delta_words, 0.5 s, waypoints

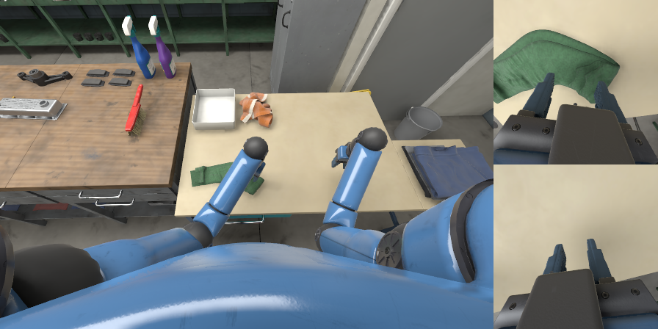R 378 695 383, 2 99 17, 99 0 -13, 35. L 5 727 355, -11 99 9, 87 14 -47, 64. Base. Camera 1596, 0 88 48, 100 0 0

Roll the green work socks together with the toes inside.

R right 0 L right 28 down 14 near 28 tipnear 1 cw 7 tipleft 1 close 14 B500500500
